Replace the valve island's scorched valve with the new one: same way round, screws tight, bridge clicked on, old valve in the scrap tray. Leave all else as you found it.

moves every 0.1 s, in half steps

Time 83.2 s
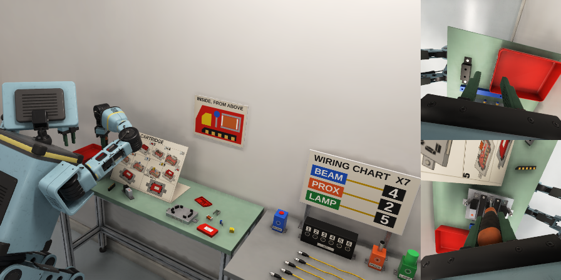C523 R363700667501600501506501400029e412660610 L300713699500600500551500586040e226677693

R500508502500378500500e506526508
R500508502500378500500e506528508
R500508502500378500500e506526506
R500508502500378500500e504526508
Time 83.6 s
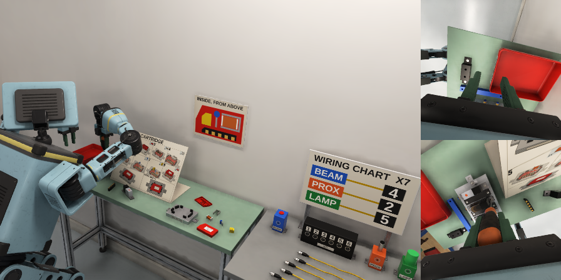C523 R363700667500600501582500442029e413665612 L300713699500600500551500586040e226677693

R500508502500380500500e504522506
R500508502500378500500
R500508502500378500500
R502508502500388500500
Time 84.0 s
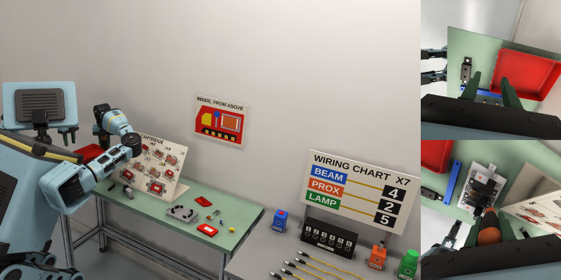C523 R363700667500600501596499527029e413669613 L300713699500600500551500586040e226677693

R502508502500428500500
R500508502500472500500
hold
hold
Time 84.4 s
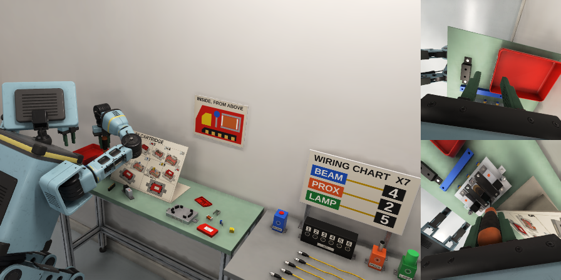C523 R363700667500600501588499547029e413670614 L300713699500600500551500586040e226677693

R500490502500506500500e498480494
R500468502500512500500e490462493
R498434502500518500500
R496418500500528500500
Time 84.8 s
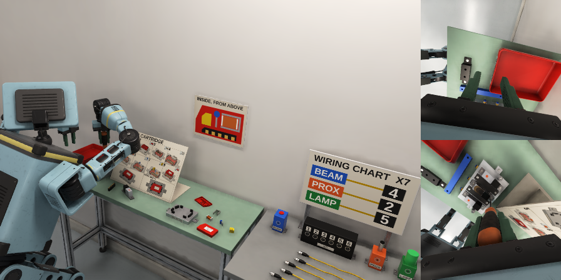C523 R363691668500600501593499537029e411664613 L300713699500600500551500586040e226678693

R492442504502560500500
R490480507502592502500
R490500507500608502500
R490500507500610502500e488478497
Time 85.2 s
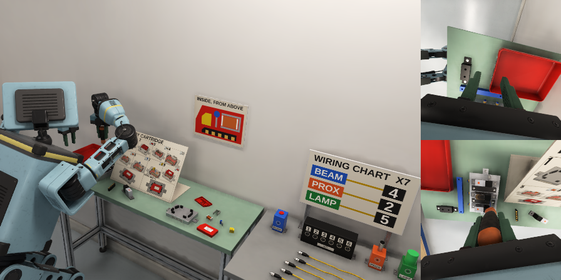C523 R360686669500600501592500460029e406657613 L300713699500600500551500586040e226677693

R488500507500610502500e486474495
R488500507500610502500e486476495
R490502507500610500500
R490500507502612500500
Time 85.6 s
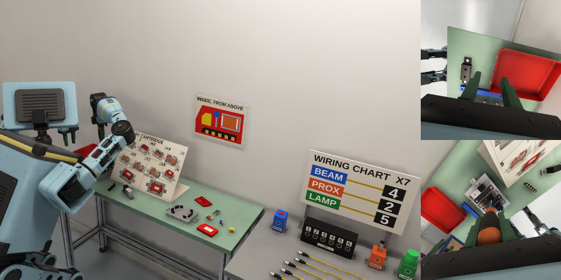C523 R358686671501600501542501409029e404653612 L300713699500600500551500586040e226677693

R488500507502612502500
R488502507500610502500
R488502507500610502500e480474495
R488500507500612500500
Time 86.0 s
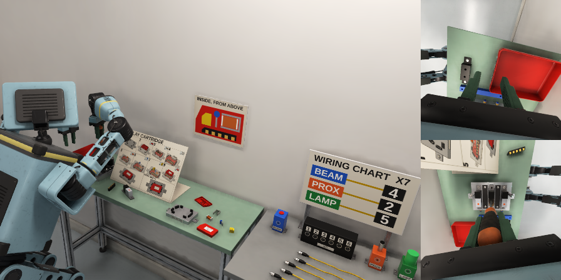C523 R355687672500600501461501408029e400649612 L300713699500600500551500586040e226678693

R488500507502612500500
R488502507502610502500
R488502507500610502500e478476495
R488500507500610502500e474474494
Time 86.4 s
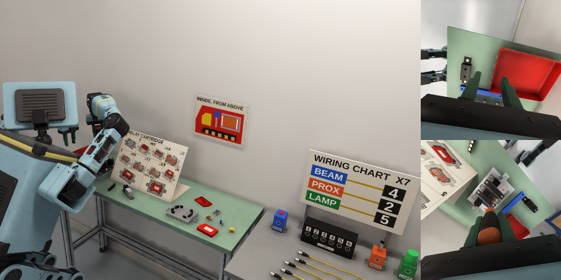C523 R353687674500600501406500467029e396644611 L301713699500600500551500586040e226677693

R488500507500612500500e472476494
R490500507500610500500e472478494
R488500507500610502500e472478494
R488500507500610502500e472478494
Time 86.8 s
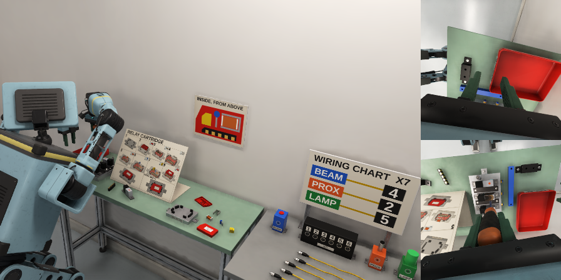C523 R349687676500600500417499556029e388638609 L300713699500600500551500586040e226677693

R488502507500610500500e468480494
R488500507500612500500e468480494
R488500507500610502500e466482494
R490500507500608502500e468484494
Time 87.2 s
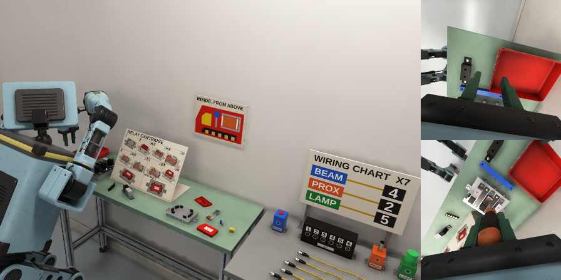C523 R347688677499600501476499597029e383634608 L300713699500600500551500586040e226677693

R490502507500606500500e476492501
R490502507500600500500e486498505
R492516506500580502500e501510510
R494532504500558502500e515520513
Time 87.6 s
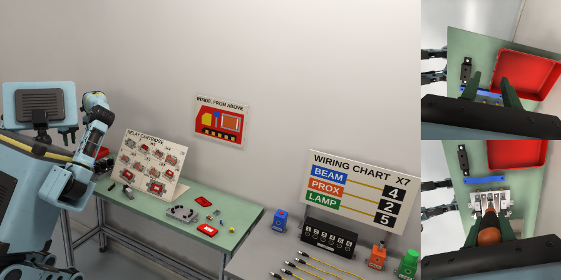C523 R345690678499600501541500591029e380634609 L300713699500600500551500586040e226677693

R496538502500530500500e523524515
R500536500e523524513
R500524500e515516509
hold
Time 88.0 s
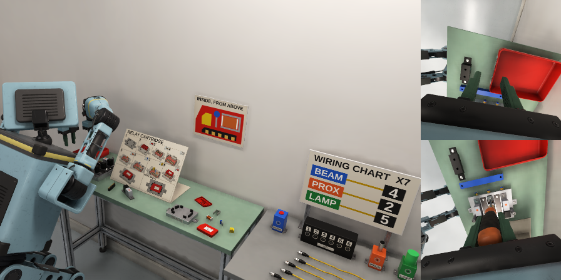C523 R345696679500600501548499588029e384639612 L300713699500600500551500586040e226678693

hold
hold
R498510498
R496518498498502500500
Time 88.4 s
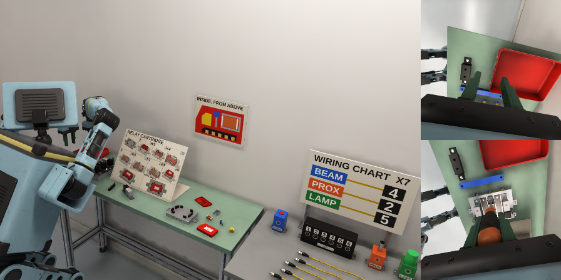C523 R345698678500600500549500587029e384639612 L300713699500600500551500586040e226677693

R498520498
R498518498
R500516500
R500512500500492500500
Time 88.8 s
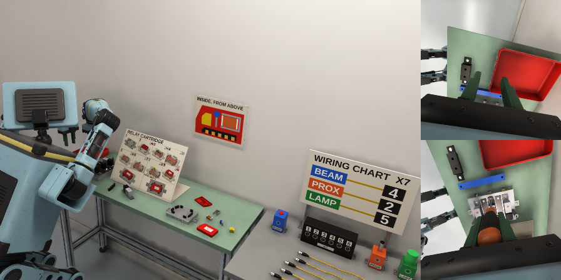C523 R344701678500600500548500587029e384640613 L300713699500600500551500586040e226677693

R500510500500452500500e519522511
R500510500500408500500e533542520
R500510500498390502500e531544520
R502510500498386502500e523536515
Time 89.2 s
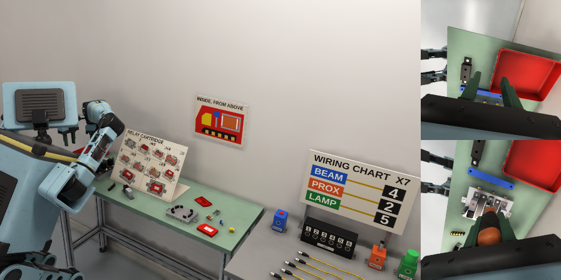C523 R344701678500600500485500599029e389646616 L300713699500600500551500586040e226677693

R500510500500386502500e517530513
R500510500500384500500
R500510500500384500500
R500510500498384502500
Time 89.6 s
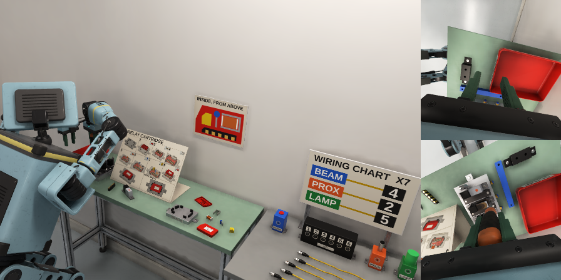C523 R344701678500600500416500554029e392651618 L300713699500600500551500586040e226678693

R500510500498384502500
R500510500500384500500
R500510500500388500500e508518506
R500510502500392502500e506512504
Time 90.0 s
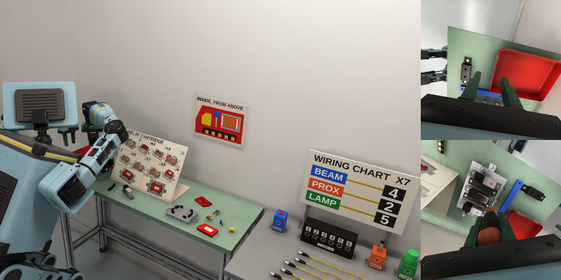C523 R344701678500600500404501473029e393656620 L300713699500600500551500586040e226677693

R500510502500392502500e504512506
R500510502500388500500e506522508
R498510500500384500500e508526508
R500510502500384502500e508524508
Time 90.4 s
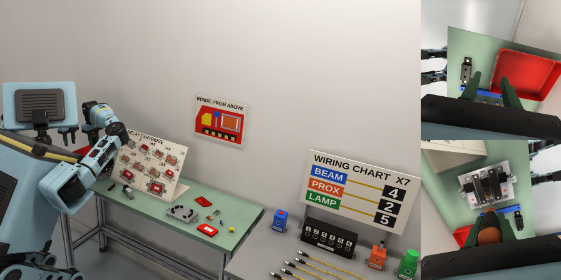C523 R344701678501600500455501411029e394659621 L300713699500600500551500586040e226678693

R500510502500386502500
R498510502500386502500
R498510500500386502500
R498510500500382502500
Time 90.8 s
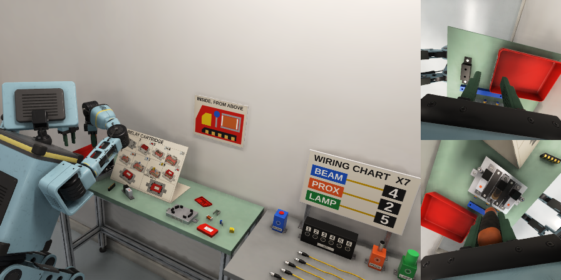C523 R345701678501600501538500407029e395663622 L300713699500600500551500586040e226677693

R498510500500384502500
R498510502498386502500
R498510502498386502500
R498510500498384502500
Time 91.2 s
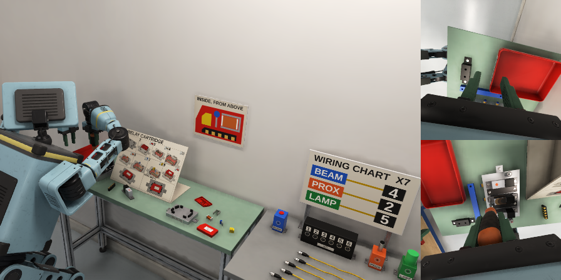C523 R345701678500600501595500468029e395667624 L300713699500600500551500586040e226677693

R498510500500384502500e502512504
R498510500500388502500
R498510500498424502500
R498510500498468502500
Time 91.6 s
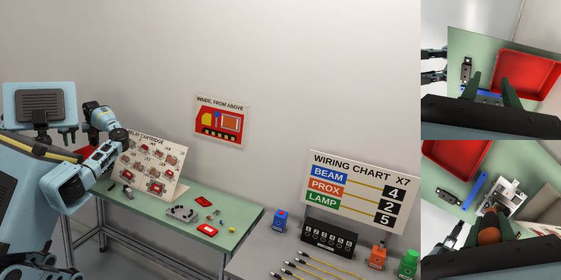C523 R345701678500600501595499532029e395668624 L300713699500600500551500586040e226678693

hold
hold
R500498500
R502490502498508502500e498486496
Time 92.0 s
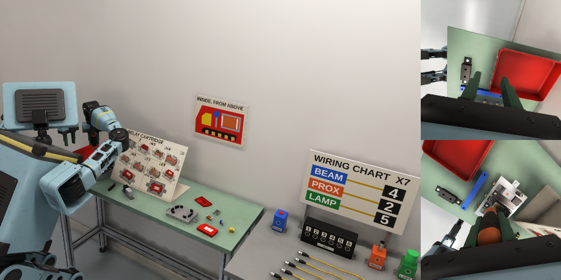C523 R345701678500600500595500532029e395668624 L300713699500600500551500586040e226678693

R502488500498548502500e498478494
R500492500500594500500e498480494
R500498500500616500500e500484494
R500500500500620500500
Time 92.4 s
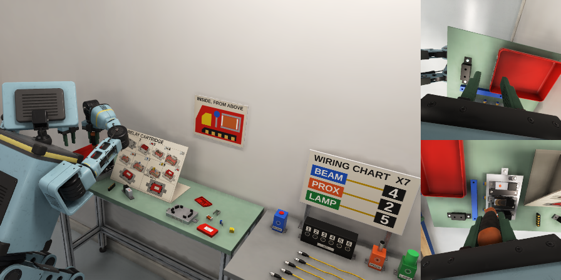C523 R345700678500600500593501464029e395664623 L300713699500600500551500586040e226677693

R500498500500620500500
R500500500500618500500
R500500500500618500500
R500500498500618502500e498478492
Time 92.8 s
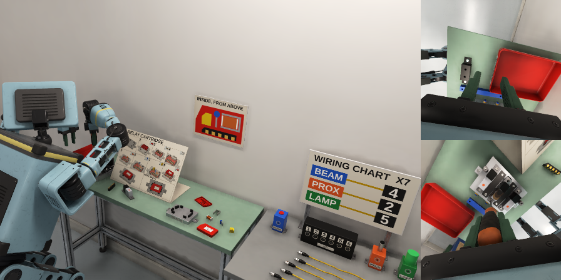C523 R345700678500600500531500405029e394661622 L300713699500600500551500586040e226677693

R500498500500618500500
R500498500500620500500
R498500500500620500500
R500500498500620500500e495476490
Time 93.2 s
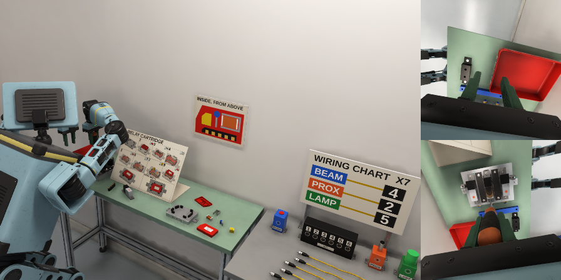C523 R345700678500600500445500416029e394657620 L300713699500600500551500586040e226677693

R500500498500620500500
R500500500500620500500
R498500500500618502500
R500500500500618500500e489472489
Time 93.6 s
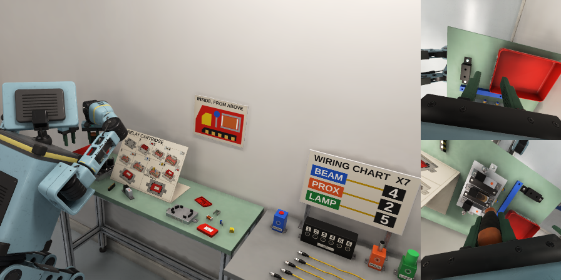C523 R344700678500600500400500491029e392652618 L300713699500600500551500586040e226678693

R500498500500620500500
R500498500500618500500
R500500500500618500500
R500500500500620500500e483472487
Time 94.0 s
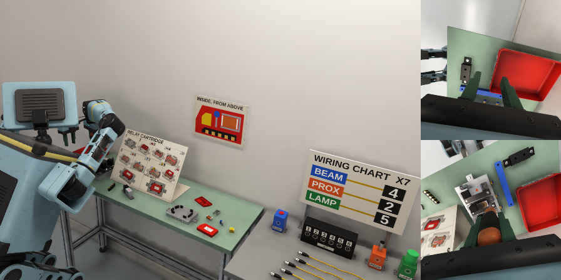C523 R344700678500600500431500572029e389646616 L300713699500600500551500586040e226677693

R500500498500620500500
R500498498500618500500
R500500500500618500500
R500500502500610502500e475474486
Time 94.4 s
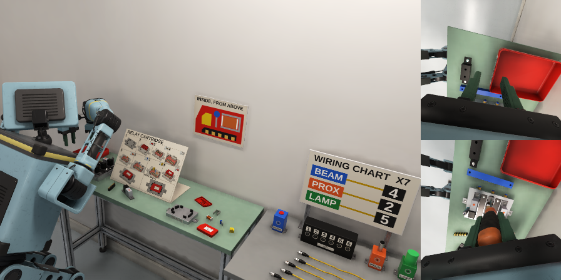C523 R344700678500600500512500599029e385640613 L300713699500600500551500586040e226677693

R500498500500570502500
R500498500500526500500
hold
hold
R500498500
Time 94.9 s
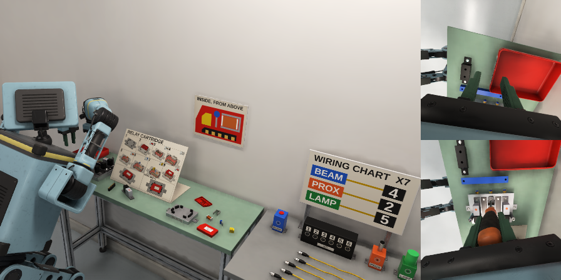C523 R344700678499600500533500595029e383638612 L300713699500600500551500586040e226678693

R500498500e508508504
R500508500e514514509
R500518500498492500500e519524513
R500514500498450500500e537548524
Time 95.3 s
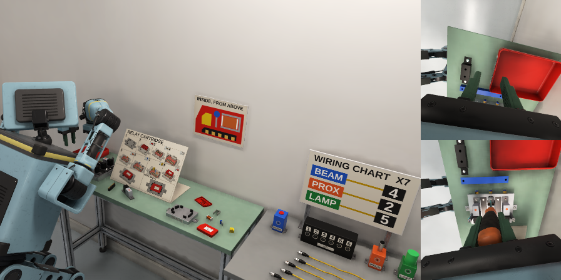C523 R344701678500600500530500595029e385641613 L300713699500600500551500586040e226677693

R500510500498406500500e541558526
R502510500498386502500
R502510500498380502500
R502508500500378502500
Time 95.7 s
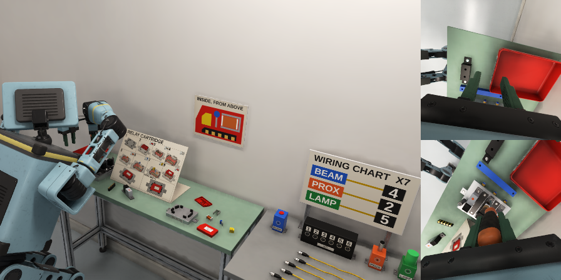C523 R344701678500600500455500589029e391650617 L300713699500600500551500586040e226677693

R500508500500380500500
R500508500500380500500
R500508500500380500500
R502508500500386500500e506514504
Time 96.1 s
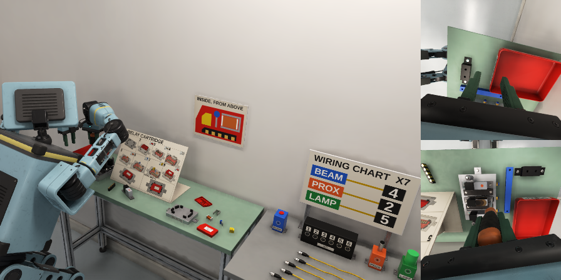C523 R345701678500600500402500521029e394656620 L300713699500600500551500586040e226677693

R502508500500390500500e504508502
R500508500500390500500
R500508500500384500500
R500508500500380500500
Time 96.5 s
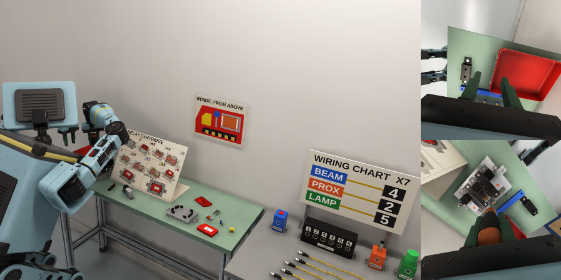C523 R345701678500600500419500442029e394658621 L300713699500600500551500586040e226677693

R500508500500378500500
R500508502500378500500
R500508502500380500500
R500508500500380500500e504516504
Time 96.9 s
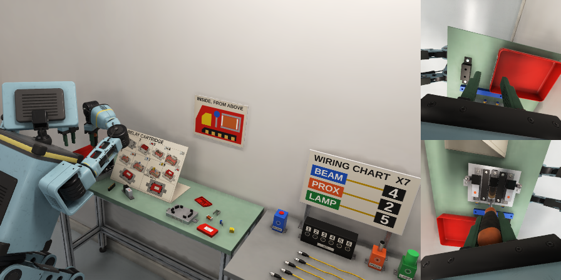C523 R345701678500600500495500400029e395663622 L300713699500600500551500586040e226677693

R500508500500378500500e504512502
R500508500500378500500
R500508500500380500500
R500508500500378500500
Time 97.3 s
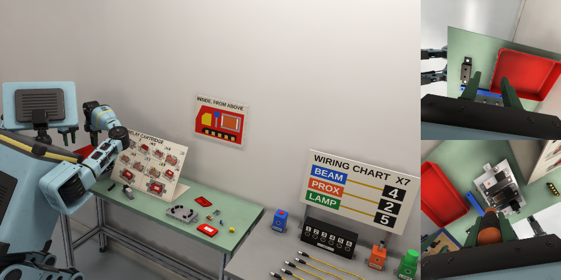C523 R345701678500600501575501433029e396666623 L300713699500600500551500586040e226677693

R500508500500378500500
R500508500500378500500
R500508500500380498500
R500508500498414498500
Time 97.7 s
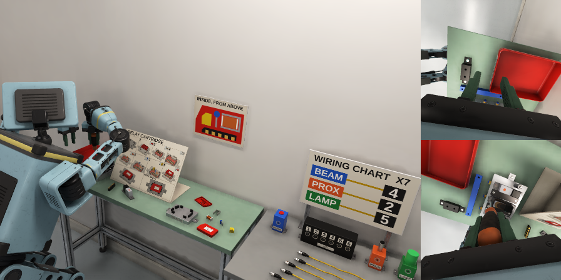C523 R345701678499600501597501525029e395670625 L300713699500600500551500586040e226677693

R500508500498462500500
hold
hold
R500498500e498490498
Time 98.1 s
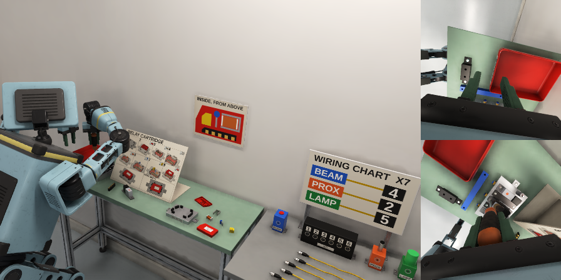C523 R345701678499600501595501532029e395670625 L300713699500600500551500586040e226677693

R500490500498508500500e496476494
R500488500498548500500
R498494500500594500500
R498498500500616500500
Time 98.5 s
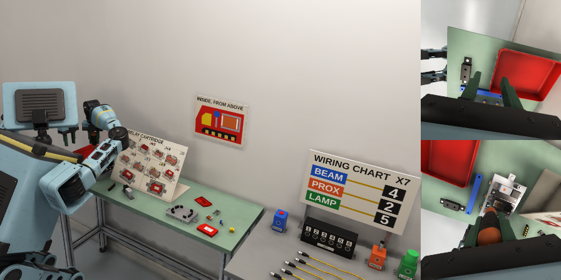C523 R345699678499600500600501497029e395666624 L300713699500600500551500586040e226677693

R500500500500618500500
R502498500500620500500
R500498498500620500500e498480494
R500500498498618500500
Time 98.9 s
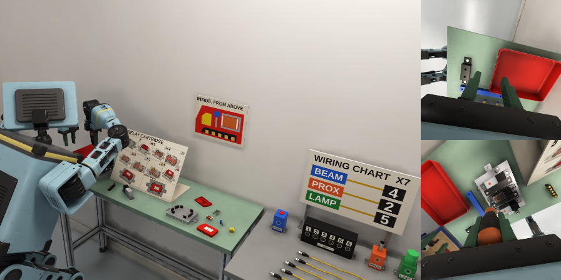C523 R345699678500600500551500414029e395662622 L300713699500600500551500586040e226677693

R500500500500618500500
R500500502500618500500
R500498500500620500500e497476490
R498498500500620500500
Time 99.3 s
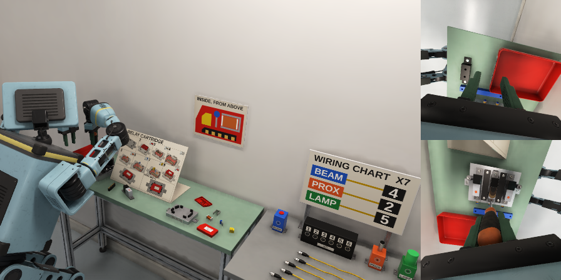C523 R345699678500600500476500403029e394659621 L300713699500600500551500586040e226677693

R500500498500620500500
R500500500500618500500
R500500500500618500500e493474490
R500500500500620500500
